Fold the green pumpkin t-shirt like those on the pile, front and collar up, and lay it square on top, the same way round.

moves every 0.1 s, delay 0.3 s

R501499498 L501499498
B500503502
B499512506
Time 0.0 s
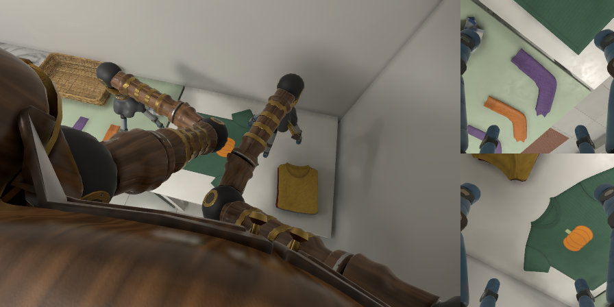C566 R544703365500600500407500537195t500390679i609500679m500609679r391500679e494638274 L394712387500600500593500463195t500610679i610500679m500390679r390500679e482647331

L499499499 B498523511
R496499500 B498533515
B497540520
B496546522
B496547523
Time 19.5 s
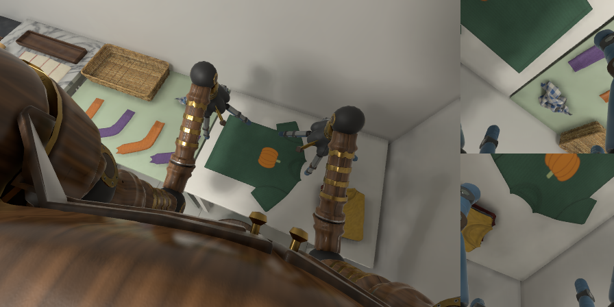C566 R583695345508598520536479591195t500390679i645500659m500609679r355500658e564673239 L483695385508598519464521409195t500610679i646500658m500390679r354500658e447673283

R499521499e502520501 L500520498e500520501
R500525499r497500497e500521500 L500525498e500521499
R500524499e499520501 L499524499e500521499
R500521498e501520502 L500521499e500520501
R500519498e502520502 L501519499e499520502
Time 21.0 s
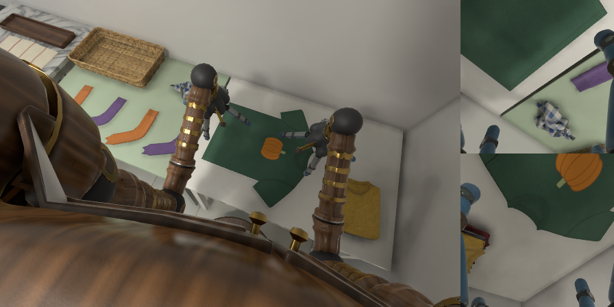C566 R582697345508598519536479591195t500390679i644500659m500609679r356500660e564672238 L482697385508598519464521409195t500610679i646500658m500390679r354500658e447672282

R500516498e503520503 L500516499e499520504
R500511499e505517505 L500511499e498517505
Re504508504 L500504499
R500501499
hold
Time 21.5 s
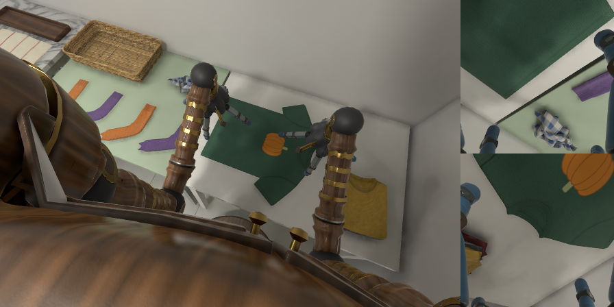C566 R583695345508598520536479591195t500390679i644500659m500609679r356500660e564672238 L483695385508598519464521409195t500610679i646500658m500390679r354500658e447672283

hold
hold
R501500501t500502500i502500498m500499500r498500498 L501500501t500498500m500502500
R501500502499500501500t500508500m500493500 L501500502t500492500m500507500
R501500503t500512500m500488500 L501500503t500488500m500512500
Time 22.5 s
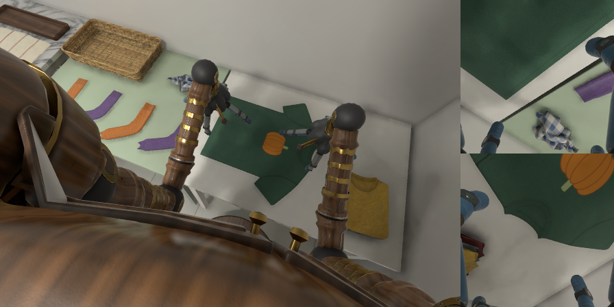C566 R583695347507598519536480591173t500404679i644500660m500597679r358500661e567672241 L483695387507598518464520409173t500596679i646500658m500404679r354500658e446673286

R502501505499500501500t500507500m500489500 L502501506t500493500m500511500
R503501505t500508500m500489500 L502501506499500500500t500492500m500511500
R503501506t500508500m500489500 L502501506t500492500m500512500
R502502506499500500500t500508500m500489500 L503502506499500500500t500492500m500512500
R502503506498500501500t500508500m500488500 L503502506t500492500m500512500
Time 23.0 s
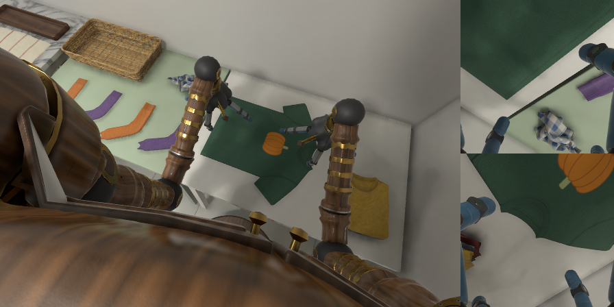C566 R584696350507598516537483591146t500414679i643500660m500579679r358500661e571671244 L484696390506598517464518409146t500586679i646500658m500421679r354500658e445672290

R503503507t500508500m500488500 L502502506499500501500t500492500m500512500
R503503507t500508500m500488500 L502503506t500492500m500512500
R502503506499500501500t500509500m500487500 L503503507499500500500t500491500m500512500
R503503506t500511500m500487500 L502503507499500500500t500489500m500513500
R504503507499500500500t500512500m500487500 L502503507499501500500t500488500m500513500
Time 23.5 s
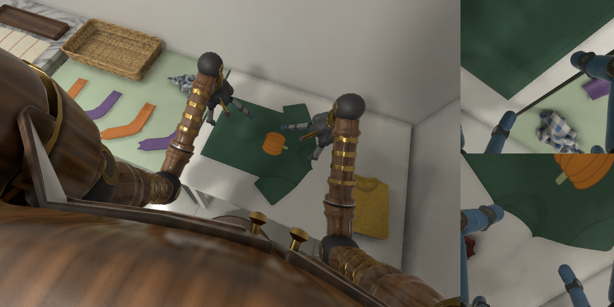C566 R586698354506599514537485592115t500427679i643500660m500562679r358500661e575670248 L486698394505599514463515408114t500573679i646500658m500439679r354500658e443670296

R503504507499500501500t500512500m500487500 L503504507499501500500t500488500m500513500
R502503507499500501500t500513500m500487500 L503504507499500501500t500487500m500513500
R503504506499500501500t500513499m500494499 L503504506499500501500t500487500m500506500
R503505506499500500500t500513499m500495499 L502504506499500500500t500487500m500505500
R503505506499500500500t500513500 L502504507499500500500t500487500
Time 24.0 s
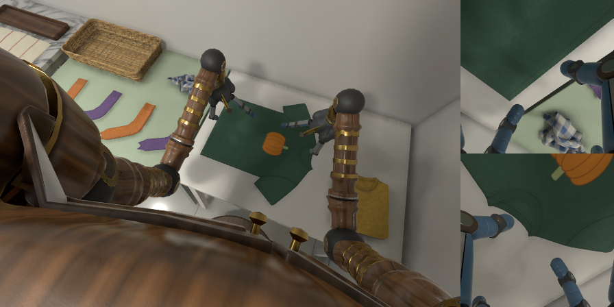C566 R587700358505599512537487592082t500443679i644500660m500544679r358500661e578668252 L487700398505599512463513408081t500557679i646500658m500456679r354500658e442669302

R502504506499500501500t500501500i502500498m500496499 L503505506498500500500t500497499i499500501m500507498r501500501
R503505506498500501500t500507497i499500500m500485495r499500499 L503505506t500491496i495500504m500516493r505500505
R503505506t500504500i503500497m500500501r496500496 L502505506499500501500t500498499i500500499m500501499r499500500
R502505506499500501500t500507498i503500498m500494497r497500497 L502505505499500501500t500492498i498500502m500505498r502500502
R502506505499500501500t500498501i506500495m500507502r495500495 L502505505499500501500t500490497i493500505m500509496r504500504
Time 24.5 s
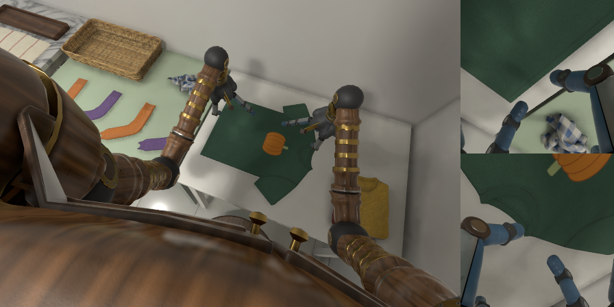C566 R589703361504600509537490592054t500461679i643500660m500535678r358500661e581666256 L488703402504600509463510408053t500538679i646500658m500466679r354500658e442667307

R502505505499500501500t500499500m500502500 L502505505499500500500i492500506r509500507
R502505504499500501500t500499502m500506503r495500496 L502505505499500500500t500505503i504500497m500490504r497500497
R502506504499500501500 L501506505498500500500m500485506r493500494
R502506504499500500500 L501505505
R502505504499500500500m500501500r496500496 L501505504499500501500
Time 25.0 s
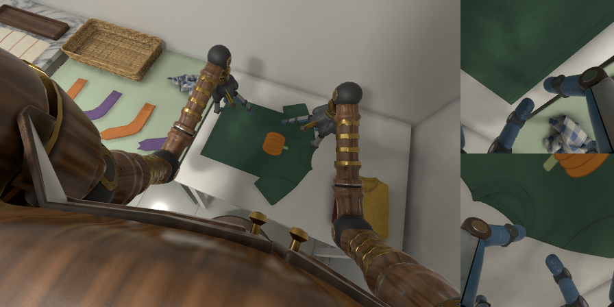C566 R590706365502600506537494593048t500464678i646500658m500532677r359500662e584664260 L490706406503600506463507407025t500526674i637500664m500481672r362500664e442665311

R502505504499500501500 L502505503499500501500
R502506503499500501500 L502506503i502500498
R502506502r496500496 L501505503500500500500
R502506502500500500500 L501506503499500500500
R501506503 L501506503
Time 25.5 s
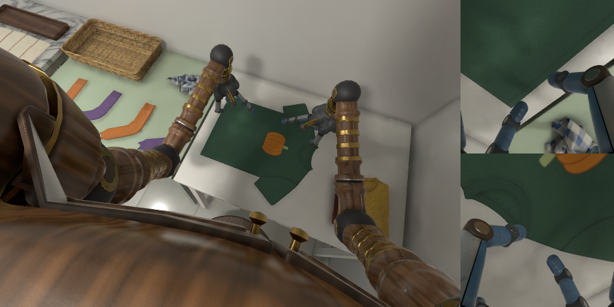C566 R591710368501600503537497593050t500465679i646500658m500535679r357500660e585663263 L491710408501600503463504407049t500535679i644500659m500466679r354500657e442663315

R501506503499500500500 L501506502
R501506502 L501506501
R501506501 L501506501500500501500
R501507501 L501506501
R501506501500500501500 L501506501500500500500
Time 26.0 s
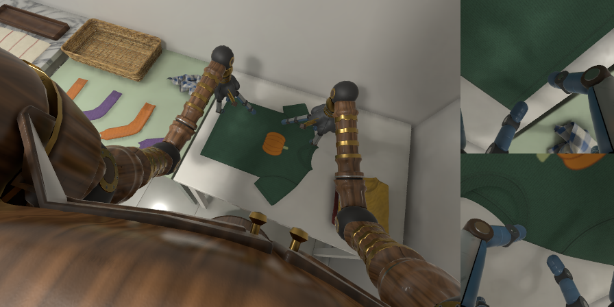C566 R592714370501600501538499593050t500465679i646500658m500535679r357500660e586661265 L491714410501600502463502407049t500535679i644500659m500466679r354500657e442662318

R501506501 L500506501
R501506501 L500506501499500500500
R500506500500500500500 L501505501
R500504500 L501504501
R501504500 L500504501
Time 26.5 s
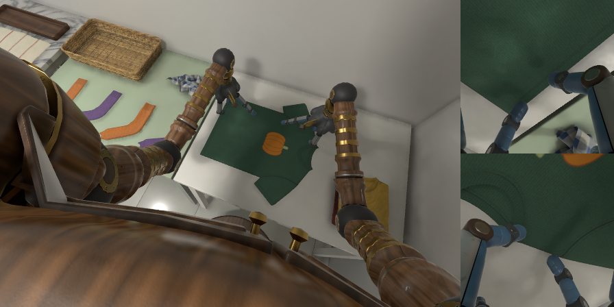C566 R592718371500600501538499593050t500465679i646500658m500535679r357500660e587661267 L491718411500600501463501407049t500535679i644500659m500466679r354500657e443662318

R501504500499500500500 L500504500
R500504500 L500504500
R500503500 L500503500
R500503500 L500502500
L500501499500500500500e498497507
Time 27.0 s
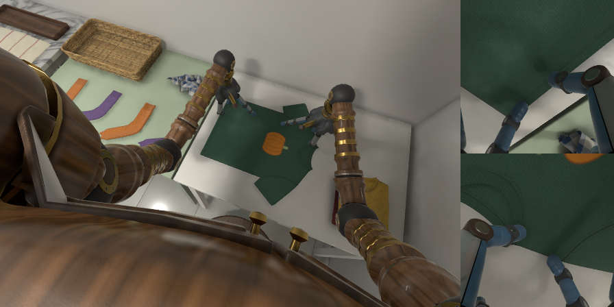C566 R593721371500600500538500593050t500465679i646500658m500535679r357500660e587660267 L492721412500600501463501407049t500535679i644500659m500466679r354500657e443661320

hold
L500499499500500500500
hold
hold
hold
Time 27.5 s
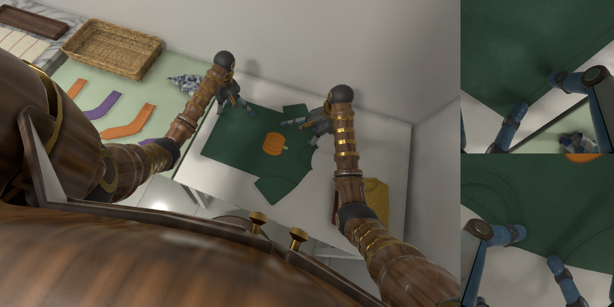C566 R593722372500600500538500593050t500465679i646500658m500535679r357500660e587660268 L492722413500600500463500407049t500535679i644500659m500466679r354500657e442661320

R500501499 L500501499
R500504499 L500504499
R500506499 L500505499
R500506499 L500505499
R500505499 L500505499
R500504498 L500504498
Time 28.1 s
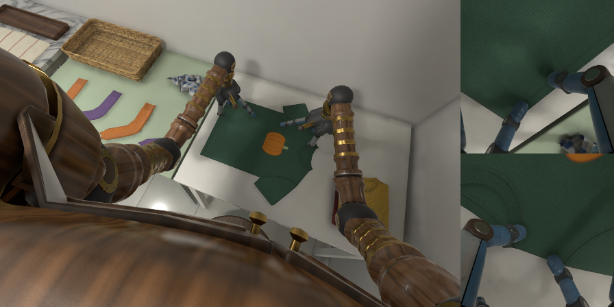C566 R593723372500600500538500593050t500465679i646500658m500535679r357500660e587660268 L492723413500600500463500407049t500535679i644500659m500466679r354500657e443661320

hold
R500503499 L500502499
Lt500502501
hold
Lm500499501
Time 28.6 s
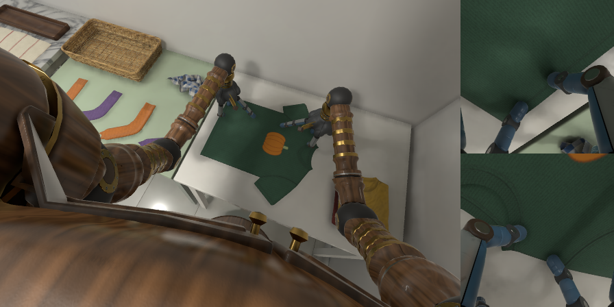C566 R593725372500600500538500593049t500466679i646500658m500535678r357500660e587660268 L492725413500600500463500407048t500534678i644500659m500465678r354500657e443661321

Rm500501501
L500501499t500502501
hold
hold
Lt500502501m500498501
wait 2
Rt500502499m500497499r497500497 Lt500499499i502500498m500502499
Rt500508497i497500502m500489496r500500499 Lt500494497i499500501m500509496r503500503
Rt500513494i493500506m500482492r504500503 Lt500489495i495500504m500516493r507500506
Rt500513495i492500506m500482492r506500505 L500501499t500487494i492500506m500519491r508500507
Rt500507498i492500506m500490496r506500504 Lt500491496i491500507m500513494r508500506
R500500499t500500501i492500506m500500501r504500503 L499500499t500497500i492500506m500504499r508500506
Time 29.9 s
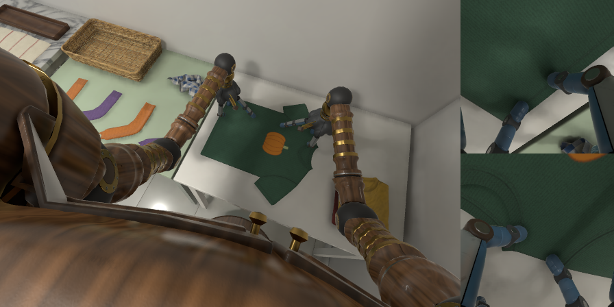C566 R593725372500600499538501593043t500468677i645500659m500531677r359500662e587660268 L492725413500600500463500407044t500533677i643500660m500469677r354500658e443661321

R500501499t500497503i492500505m500506504r504500503 L499501499t500502503i492500505m500496504r508500506
R500502498t500496503i492500505m500507505r505500503 L500501499t500513506i510500492m500482509r489500491
R500499499t500495503i492500505m500506504r501500500 L500499499t500513506i515500488r490500492
Rt500496503i493500504r498500498 Lt500513505m500487505r489500491
Ri496500502m500502501r500500499 Lt500510504m500490503
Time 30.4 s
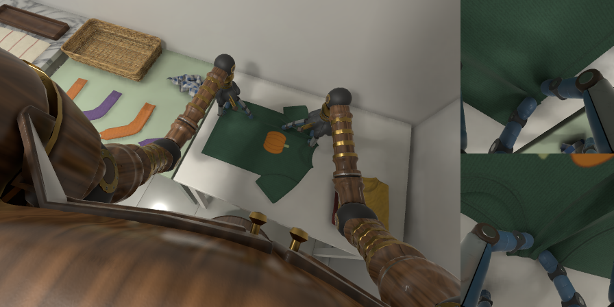C566 R593726372500600500538500593019t500479674i632500668m500518672r368500669e586660268 L492726413500600500463500407017t500521674i631500669m500484671r366500668e443661320

Ri499500500m500501501r503500502 Lt500510503m500491503
Rt500499501i502500499r505500503 Lt500509503m500491503
Rt500498501r503500502 Lm500492503
Ri504500498m500503502r500500499 Lt500508503
Rt500497502i505500497r496500497 Lm500492503
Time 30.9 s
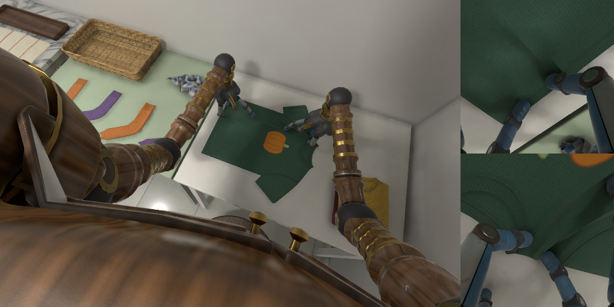C566 R593726372500600500538500593025t500477676i623500673m500522676r371500670e586660268 L492725413500600500463500407041t500531678i646500658m500470677r355500658e443661321

Ri507500496m500504502r493500495 Lm500491504
Rt500497502i508500495r492500495 Lt500508503
Ri508500495r492500495 Lm500491504
Rt500503499m500495498 Lt500506503
R500502499t500510495i499500500m500484492r501500501 Lm500490504
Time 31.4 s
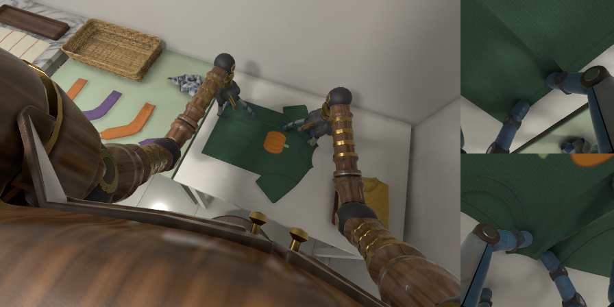C566 R593725372500600500538500593026t500477676i630500670m500522676r370500669e586660268 L492725413500600500463500407044t500533678i646500658m500469678r355500658e443661321

Rt500518490i498500501m500473484r508500505 L500502498
R500501499t500516491i495500504m500477485 Lt500505503
R500500499i492500505m500487492r508500505 Lm500490504
R500501499m500487492r508500505 L500502498
R500502499t500510495i496500502r508500505
